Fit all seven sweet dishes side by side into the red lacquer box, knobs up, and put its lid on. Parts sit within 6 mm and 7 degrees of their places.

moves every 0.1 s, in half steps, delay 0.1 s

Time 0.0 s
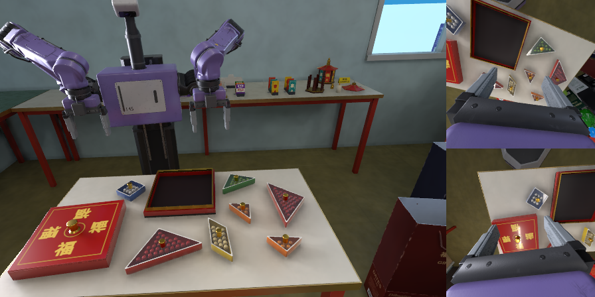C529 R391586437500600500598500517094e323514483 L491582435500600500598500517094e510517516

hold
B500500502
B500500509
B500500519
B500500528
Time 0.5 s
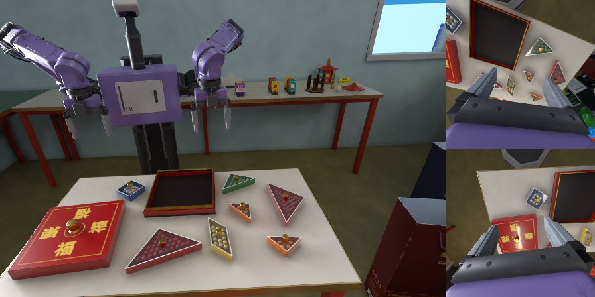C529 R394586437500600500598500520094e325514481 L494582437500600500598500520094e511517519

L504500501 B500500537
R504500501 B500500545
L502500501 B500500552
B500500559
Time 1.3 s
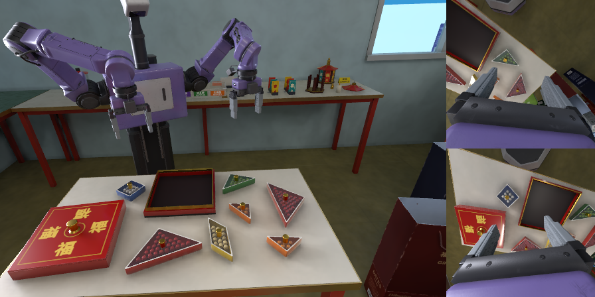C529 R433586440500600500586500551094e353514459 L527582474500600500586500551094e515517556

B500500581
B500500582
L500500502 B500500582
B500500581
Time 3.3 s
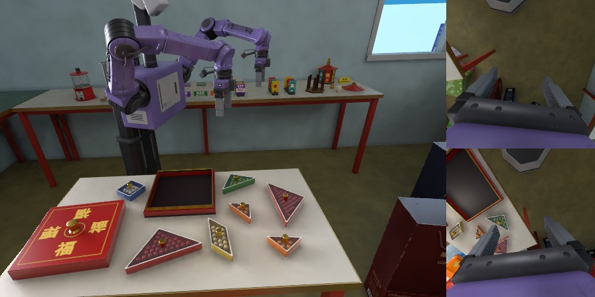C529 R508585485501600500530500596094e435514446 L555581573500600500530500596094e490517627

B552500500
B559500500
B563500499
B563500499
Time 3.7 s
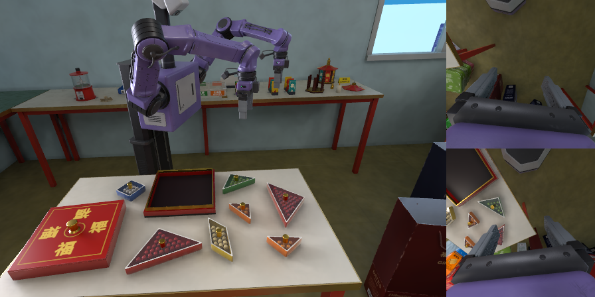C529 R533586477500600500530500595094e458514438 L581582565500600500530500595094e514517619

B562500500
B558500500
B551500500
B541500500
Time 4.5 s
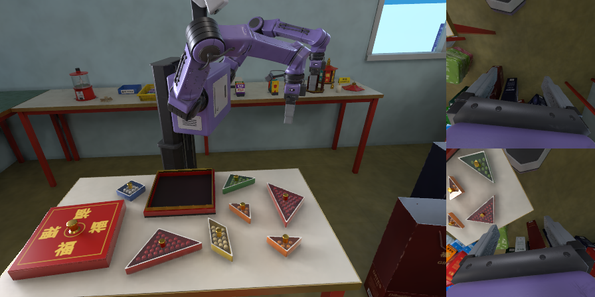C529 R563586467500600500530500595094e490514428 L611582555499600500530500595094e546517609

B499500486
B499500476
R501502496 B500500467
L501500496 B500500460
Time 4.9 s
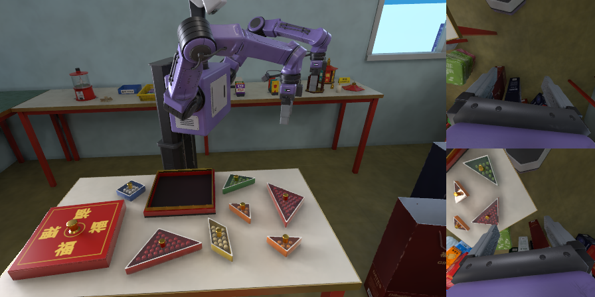C529 R558586462500600500536500593094e483514427 L611582546500600500536500593094e551517604

B500500453
L498498499 B500500446
B500500440
B500500434
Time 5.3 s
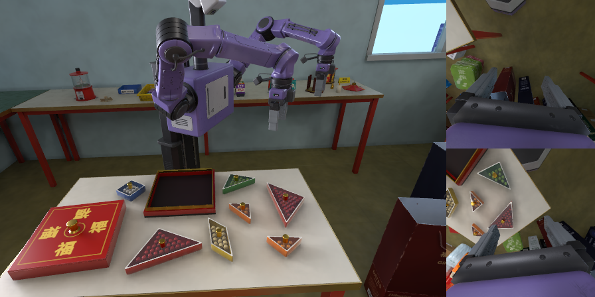C529 R545586448500600500550500586094e466514426 L611582523500600500550500586094e561517589

R500500498 B500500429
L500500498 B500500425
B500500422
B500500419
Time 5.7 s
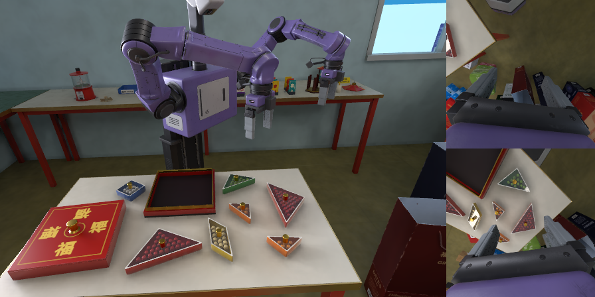C529 R525586433500600500568500573094e442514428 L606582491500600500568500573094e571517567

R498500500 B500500417
B500500417
B500500417
L498500500 B500500418
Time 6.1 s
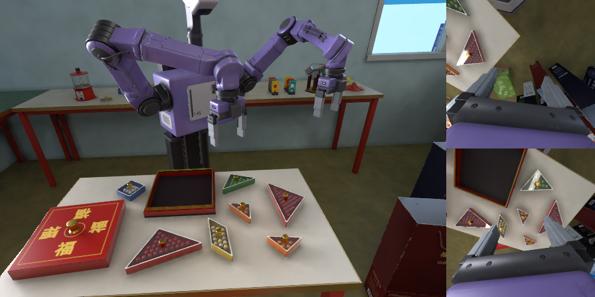C529 R495586420500600500586500551094e417514438 L589582454500600500586500551094e577517540

B500500420
B500500424
B500500428
B500500432
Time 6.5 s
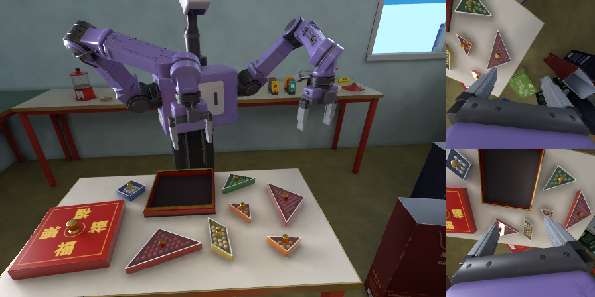C529 R472586417500600500594500533094e397514452 L571582431500600500594500533094e576517514

B500500437
B500500443
B500500450
R502500501 L502498501 B500500458
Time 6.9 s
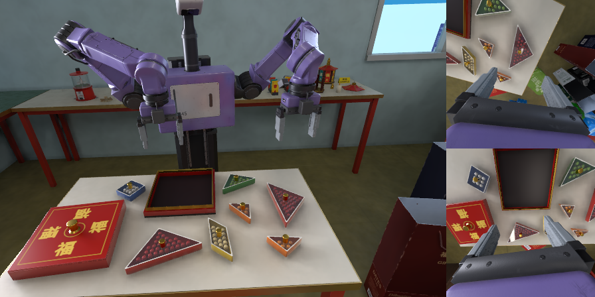C529 R452586418500600500599500516094e384514465 L551582414500600500599500516094e571517495

B500500466
B500500474
R502498500 L502500501 B500500482
B500500490
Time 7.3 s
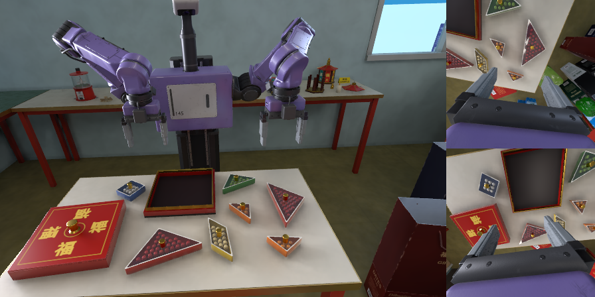C529 R442586420500600500600500508094e379514472 L542582408500600500600500508094e568517487

R502500500 L502500501
hold
hold
hold
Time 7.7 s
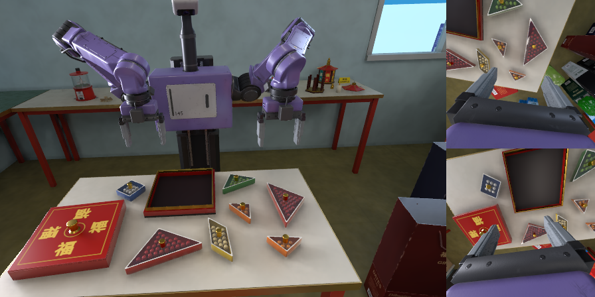C529 R442586420500600500600500507094e379514473 L541582407500600500600500507094e568517486

R500500500
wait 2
R501504494 L495506497500500500460
R498512484 L486516493500500500460
R497532460 L466538479500500500460
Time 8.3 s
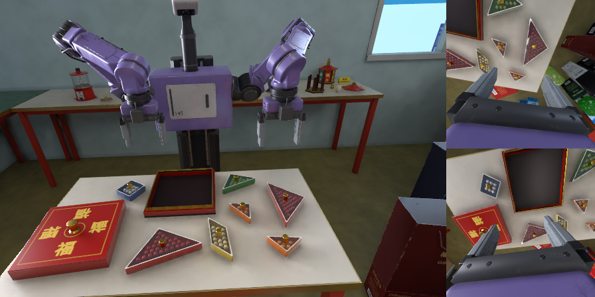C529 R442586419500600500600500507094e379514472 L541582407500600500600500507077e567517486

R497550435 L447560467500500500480
R498568412 L429580453
R497580398e532552427 L420592447
R495584392e534562424 L413596446
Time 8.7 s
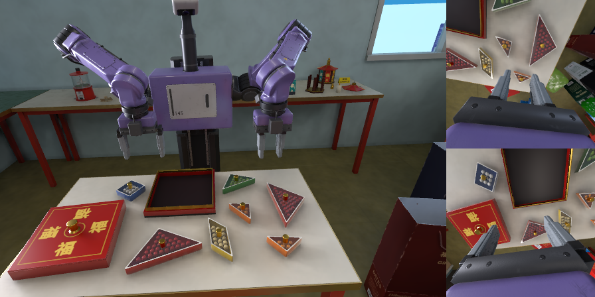C529 R442595407500600500600500507094e385520462 L531593401500600500600500507042e559520475

R495586390e538568427 L412598447
R495584392e544572432 L412598447
R496584394e547578436 L413598446
R497580406e543578447 L413598446
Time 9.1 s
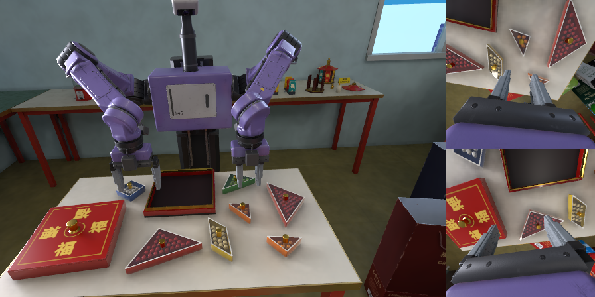C529 R441611388500600501600500507094e392533448 L515611391501600501600499507042e547529461

R497574425 L414598448
R499558451 L424594454
R500538475 L436584464
R500518492 L460562477
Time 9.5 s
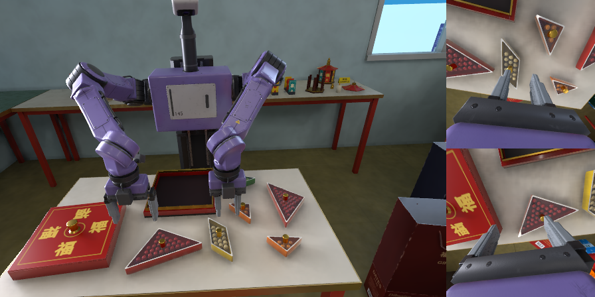C529 R440624375500600501600500507094e398544442 L499630382500600501600500507042e534544451

L479540489
L492520494
L500508498
hold
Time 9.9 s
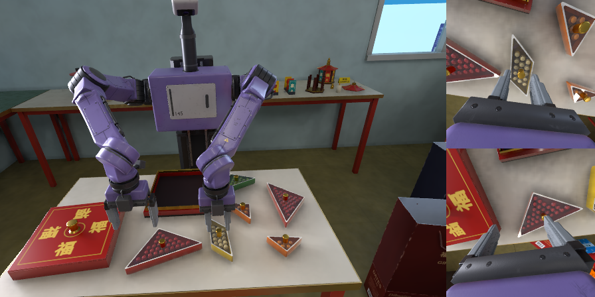C529 R440625374500600500600500507094e398544442 L496636380500600500600500507042e531548449

hold
hold
L500508500
L500518500e503514495
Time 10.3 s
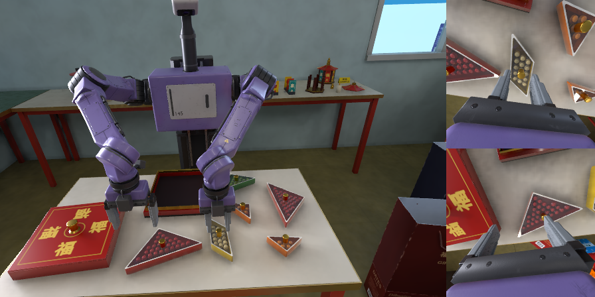C529 R440625374500600500600500507094e398544442 L496636380500600500600500507042e531548449

L500526500e503518495
L500528500
L500520500
L498514500500500500460
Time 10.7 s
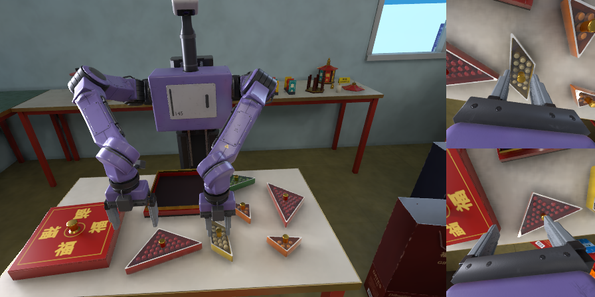C529 R440625374500600500600500507094e398544442 L496641380500600500600500507042e531551448

L500504500500500500460
L500502500500500500460
hold
R500500500500500500460 L500498500
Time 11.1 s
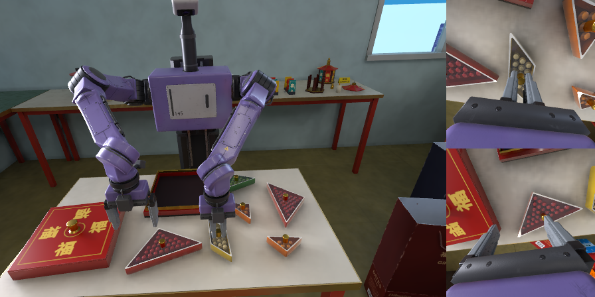C529 R440625374500600500600500507094e398544442 L496642380500600500600500507017e531552448

R500500500500500500460 L500488500
R500500500500500500460 L499472502
R500500500500500500484 L496452511500506500500
L492440527500516500500
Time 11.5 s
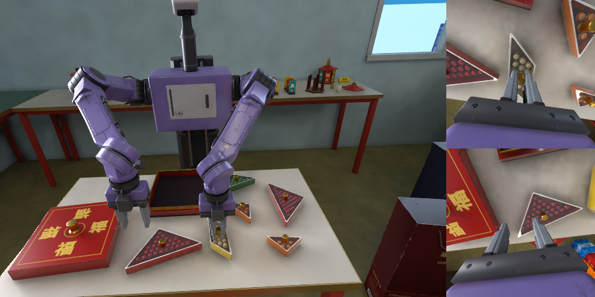C529 R440625374500600500600500507043e398544442 L496638380500600500600500506017e531549449

R504500501 L479442558500536500500
R510504500 L465454595500558500500e536428533
R528516496 L455472624500574500500e541432536
R549530491 L448486637500582500500e536444533
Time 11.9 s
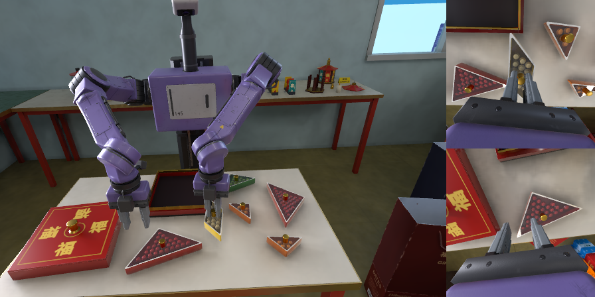C529 R442626374500600500600500507043e400545442 L491629395500600499597500476017e537536455

R567542488 L447498642502586500500e527456529
R573548487 L447500644502588500500e520466524
R557542491 L447500644502588500500e513474522
R537530493 L446500646502588500500e506480517
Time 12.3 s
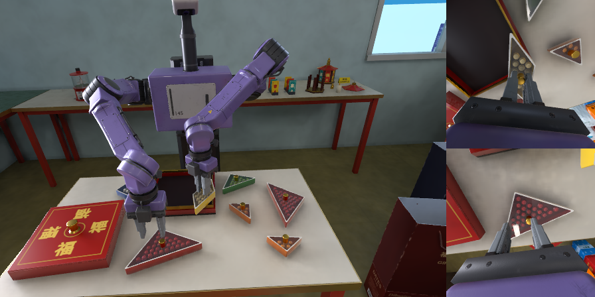C529 R454634372500600501600500507043e411553439 L481628420500600499570499429017e541529460

R518514498 L446500646502588500500e498486511
L445500644502588500500e489488507
L448504637502584500500e482494500
L455506624502576500500
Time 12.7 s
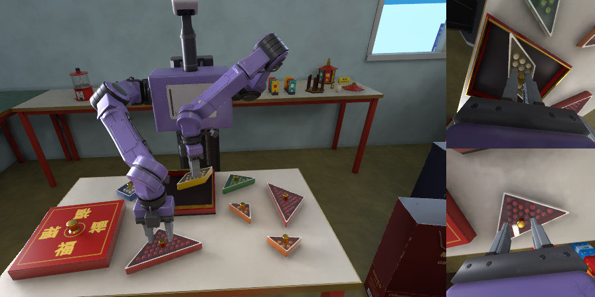C529 R456636372500600500600500507043e413556439 L472629446500600499523499403017e539526461

L468510590502554500500
L480512556502534501500
L490510527
L496504509500506502500
